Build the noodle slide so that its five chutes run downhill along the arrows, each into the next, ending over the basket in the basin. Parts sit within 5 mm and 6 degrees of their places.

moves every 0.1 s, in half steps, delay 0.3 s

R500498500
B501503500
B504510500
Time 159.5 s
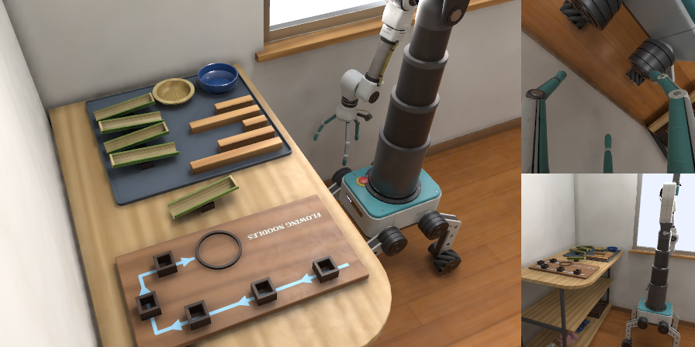C545 R576841619492600496419491442175t500404700i583548700m417548700e609682619

R501498497 B509520500
B514530500
B518540500
B521548500
B524554500
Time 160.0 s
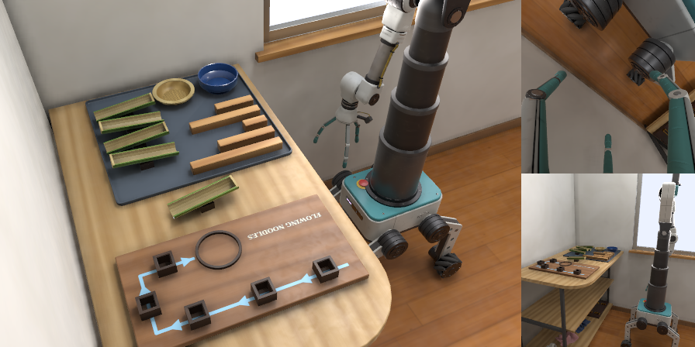C545 R576842612492600495419491442175t500404700i583548700m417548700e609682611

B527559500
B529562500
B530564501
B530564501
B529563500
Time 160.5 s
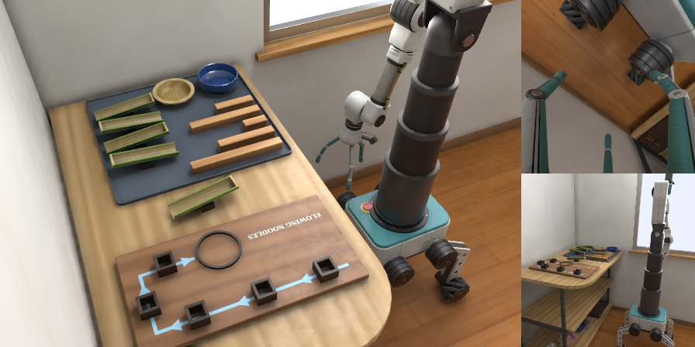C545 R576841581492600496419491442175t500404700i583548700m417548700e609682580

B527560500
B525556500
B523550500
B520542500
B516534500
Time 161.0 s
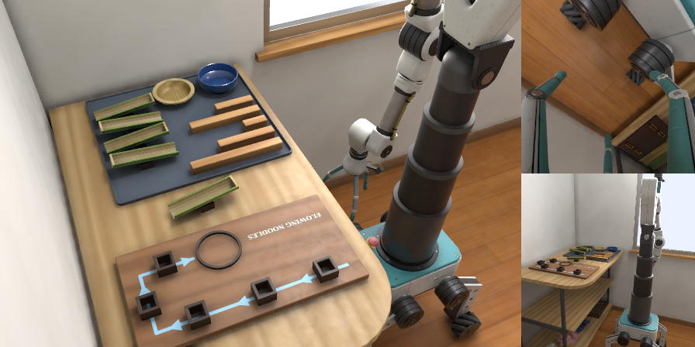C545 R575841546492600496419491442175t500404700i583548700m417548700e607682545

B511524500
B506514500
hold
hold
hold
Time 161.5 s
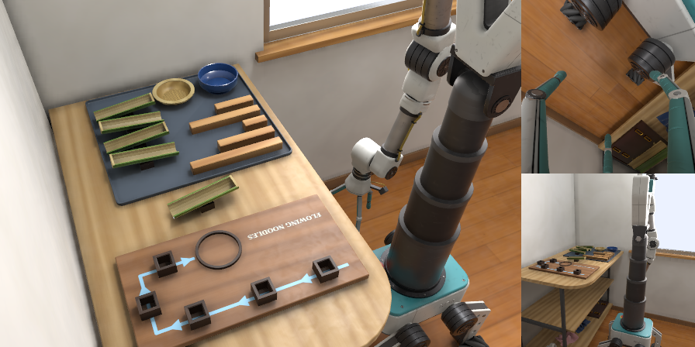C545 R574841528492600497419491442175t500404700i583548700m417548700e606682528

hold
hold
hold
hold
hold
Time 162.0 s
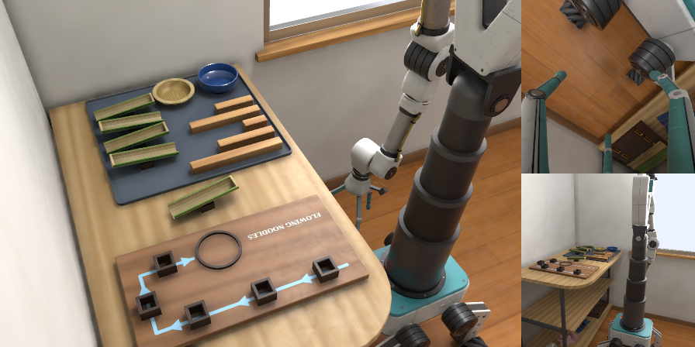C545 R574841529492600496419491442175t500404700i583548700m417548700e606682528

hold
hold
R503490493t500504500i496498500m504498500
R504476488t500510500i491495500m508495500
R508444476500498500500t500512500i490494500m510494500
R512412466502496499500t500511500i491494500m510495500
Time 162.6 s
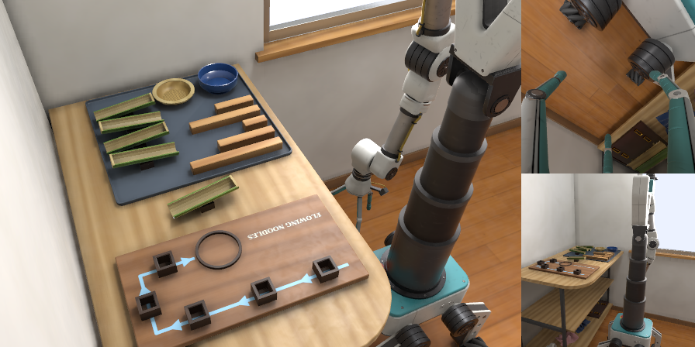C545 R574841528492600496419491442175t500404700i583548700m417548700e607682528

R514382463502492499500t500507500i496498500m505497500
R511366465503488498500t500511502i486492503m514492503
R504356473504484495500t500501500i499500500m501499500
R499352484505480492500t500502499i498499499m502499499
R492350498505476490500t500508500i491495500m509495500
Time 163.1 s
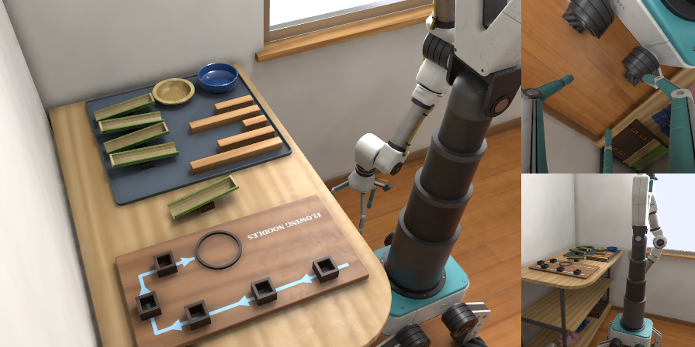C545 R576828524493600497420492440148t500420700i570540700m430540700e625674538

R488350508506474484500t500526501i468482501m532482501
R481354519507474481500t500501500i498499500m502499500
R475356528508474476500t500490499i512507498m488507498
R470360538509474473500
R463364545509472470500t500494499
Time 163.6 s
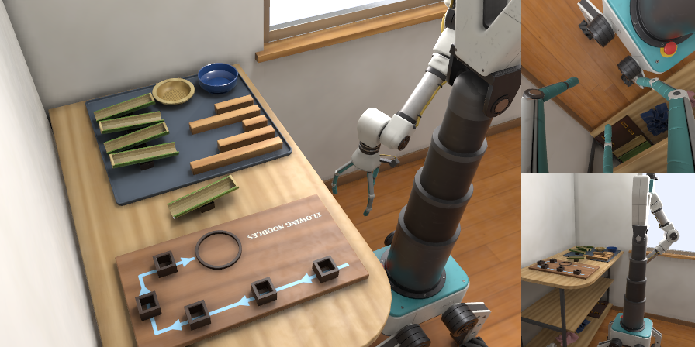C545 R576800523499600500429499429099t500440701i547527702m454527702e634663556

R460368552510472467500
R456372557509474466500
R452376562509474466500m499500500
R449380566506476465500e408478564
R446382568504476469500e410472560
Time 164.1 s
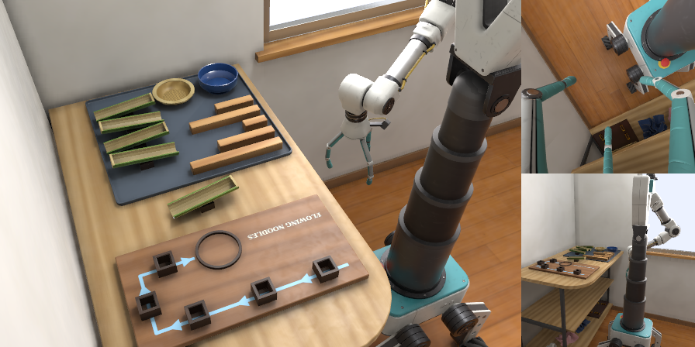C545 R571773531517598507444515418139t500424699i566538700m435538700e622657573

R443384570502476470500e414468555
R440386574501476476500e416454561
R436390574499476479500e405430575
R433392576494476487500e400398588
R430392576491476494500e410380589
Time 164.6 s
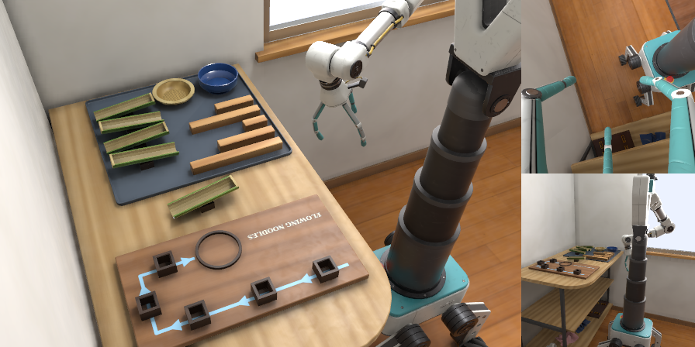C545 R562750545535593514463528411140t500424699i566538700m434538700e606651585

R427394575488476500500
R426396569485476507500e484412549
R423398568484476515500e523446525
R421400565481474522500e545464514
R417404563481476529500
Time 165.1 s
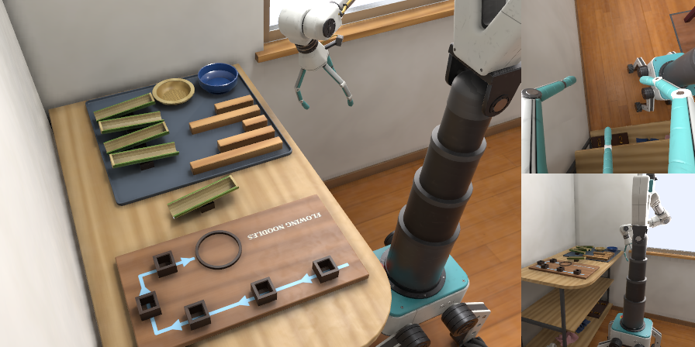C545 R548729561538591516480525405140t500424699i566538700m434538700e592631600

R414408555480476532500
R408416545482476535500e544522484
R402422532483476537500e530534481
R395428515484476539500
R390434499484478539500
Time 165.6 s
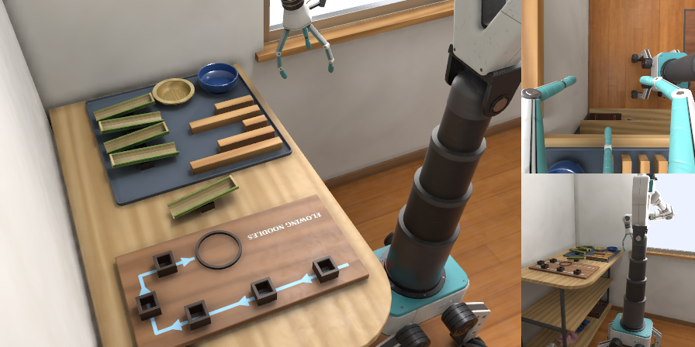C545 R531711573520598508493509401140t500424699i566538700m434538700e601627602

R386444478485480536500
R387454461487484532500
R397466447492488524500
R412478440495492518500
R433486443
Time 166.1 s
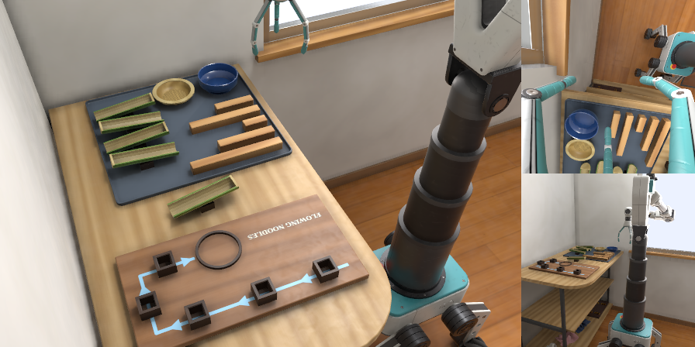C545 R508698574495600498507498400140t500424699i566538700m434538700e599632599

R451492453497498507500
R470494467
R483496480
R494496490
hold
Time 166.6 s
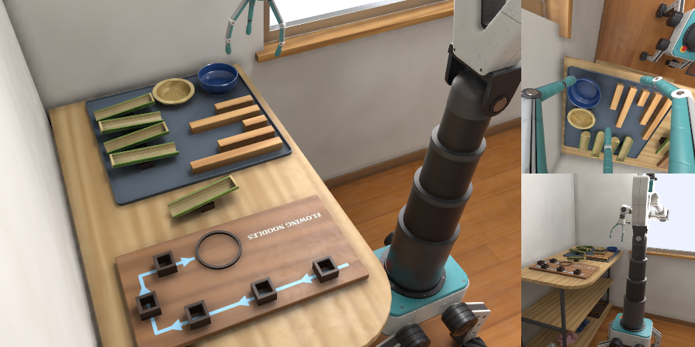C545 R492695563486599494512496401140t500424699i566538700m434538700e588632600

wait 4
R502496496
hold
hold
R503496498
hold
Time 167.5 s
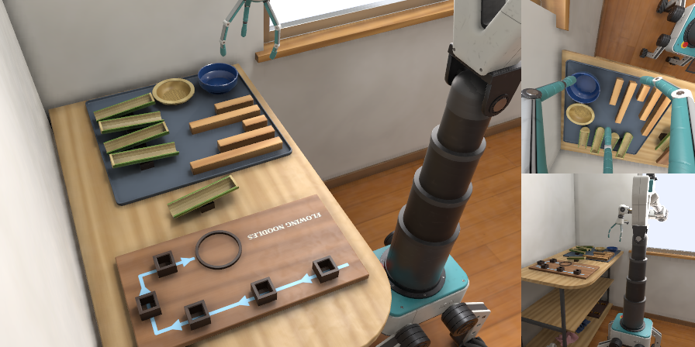C545 R491694562485599493512495401140t500424699i566538700m434538700e587632600

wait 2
R492500503
R480506510502498499500
R456524521505490497500
R434546530507482493500
R417568537510474489500
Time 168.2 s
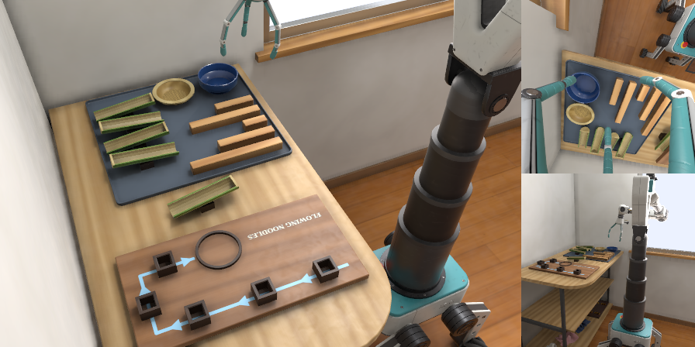C545 R490694562485599493513495401140t500424699i566538700m434538700e586631600

R412580540509468485500
R419580540511468484500
R431572537510470486500
R449558532508478490500
R466544524506484494500
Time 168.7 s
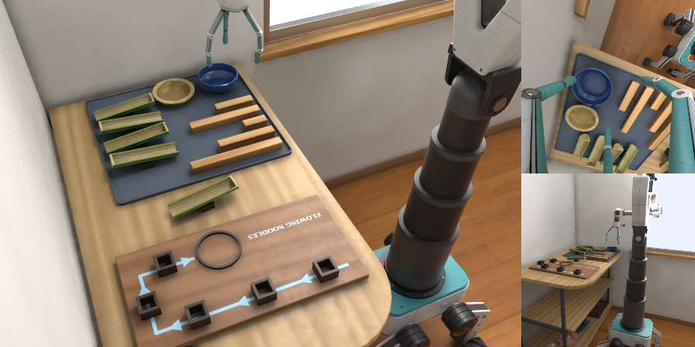C545 R476707569495600497529498404140t500424699i566538700m434538700e566622601

R483530514
R492518505
hold
hold
hold
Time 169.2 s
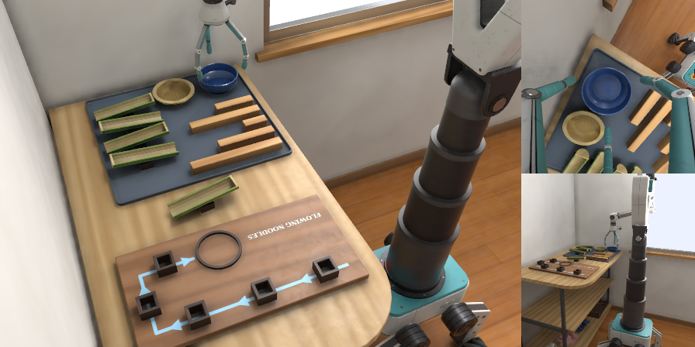C545 R469717574500600500539500408140t500424699i566538700m434538700e554618599

hold
hold
hold
R504496500
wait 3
R504504500
R504514500
R504526500
R504534500
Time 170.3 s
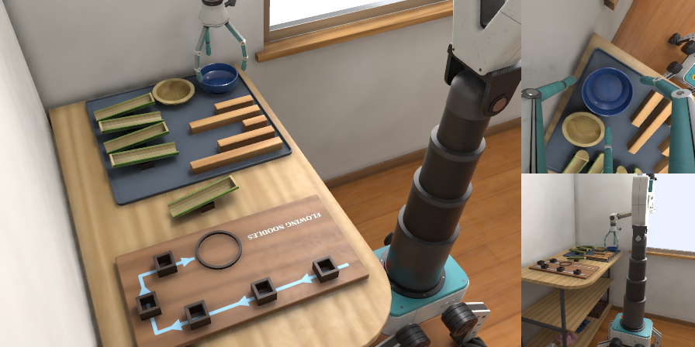C545 R469718574500600500539500408140t500424699i566538700m434538700e554618599

R504538500
R503536498
R503526498
R503518498
hold
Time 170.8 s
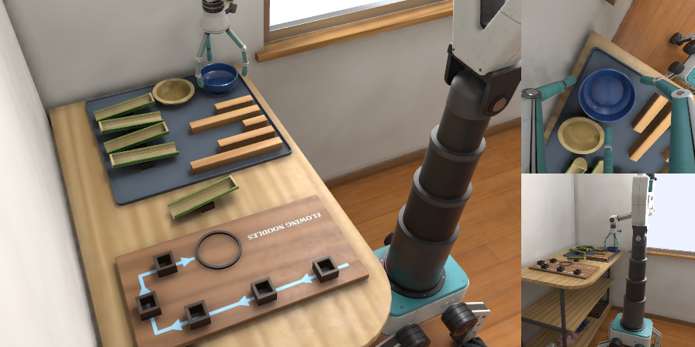C545 R469724574500600500539500408140t500424699i566538700m434538700e554622597

hold
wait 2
Rt500503500i498498500m502499500
Rt500509500i493496500m507496500
Rt500512500i490494500m510494500
Rt500512500i489494500m510494500
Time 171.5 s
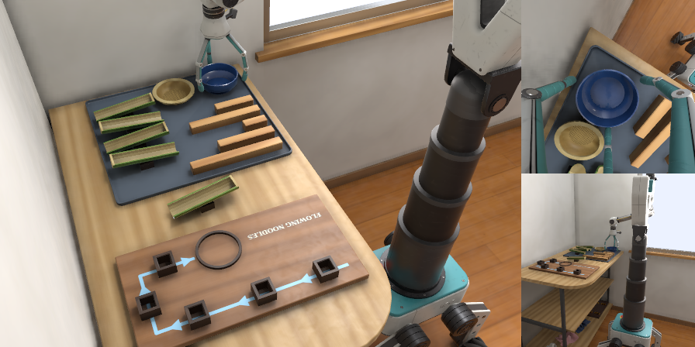C545 R469727574500600500539500408139t500424699i566538700m434538700e554624596

Rt500511500i489494500m510494500
Rt500502500i498499500m503499500
Rt500506501i494496501m509495501
Rt500509501i489494501m513492501
Rt500509500
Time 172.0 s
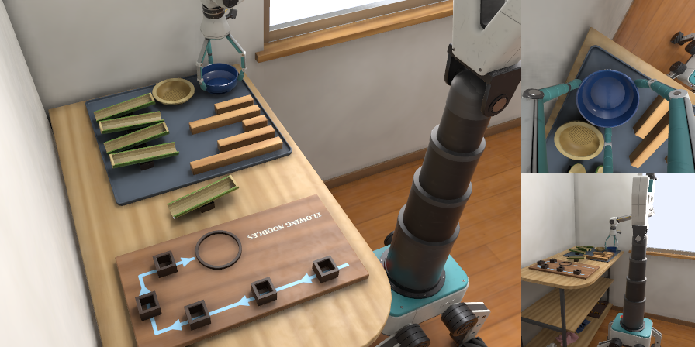C545 R469727574500600500539500408114t500437700i554531700m444533700e554624596

R503490501m512491500
R503480501
R502460499
R503442498
R503430498
R503430498500498500500
R503444498
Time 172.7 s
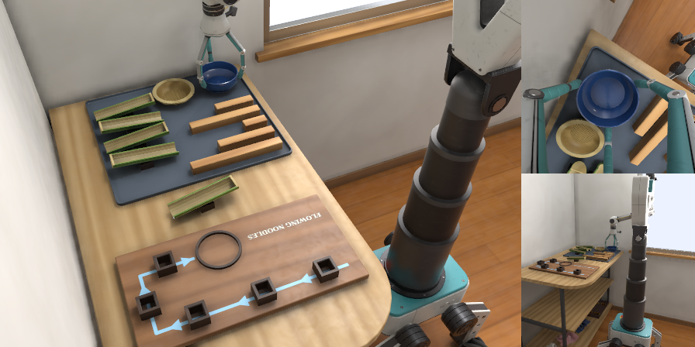C545 R469723574500600500539500408114t500437699i554531700m444532700e554621597

R502460499
hold
hold
hold
hold
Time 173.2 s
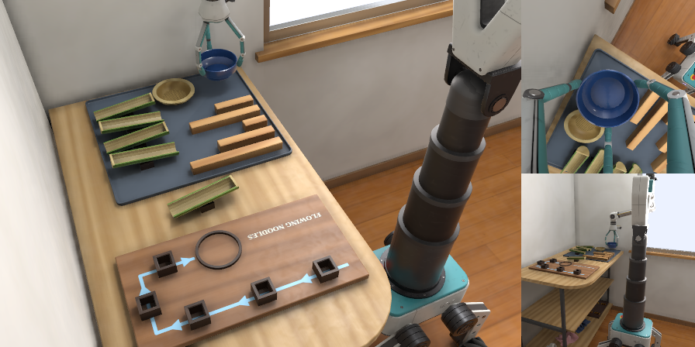C545 R469714574500600500540500408114t500437699i554531700m444532700e554614600

R504490488
R506486472
R508480438e492516491
R510478404500498500500
R511478372500494500500
R512478355500490500500
